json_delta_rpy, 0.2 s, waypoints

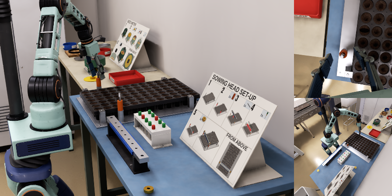R 356 498 1006, 24 10 -97, 36 -93 -1, 66. Base. Camera -147 -1669 1656, 31 89 -34, 94 -35 -4

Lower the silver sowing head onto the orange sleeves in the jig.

{"arm": {"position": {"x": 0.3, "y": -3.8, "z": 37.0}, "rotation": {"roll": -0.2, "pitch": 0.1, "yaw": 0.5}, "grip": 0.52}, "base": {"forward": -0.1, "left": -0.1, "turn_left": 0.0}}
